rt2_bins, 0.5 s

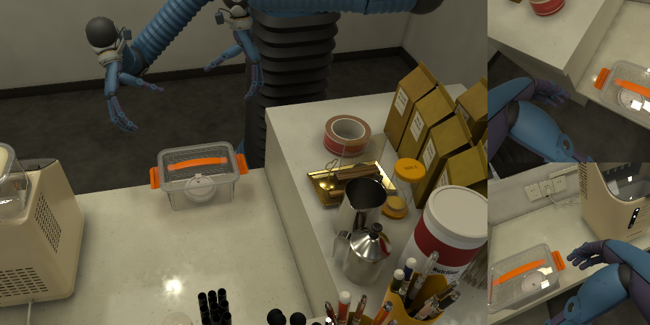R 536 -574 226, 31 69 -66, 72 -62 -31, 116, tips 15 -27 139, 23 111 142, 6 111 142, -11 112 137. L 512 -343 267, 5 -54 -84, -47 -76 46, 116, tips 15 27 139, 23 -111 142, 6 -111 142, -11 -112 137. Camera 1473 -495 917, -69 14 -71, 20 98 0

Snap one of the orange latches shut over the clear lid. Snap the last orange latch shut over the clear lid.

0 125 139 69 174 132 88 0 128 128 128 128 128 128 128 128 128 128 128 128 164 106 60 101 146 184 0 128 128 128 128 128 128 128 128 128 128 128 128
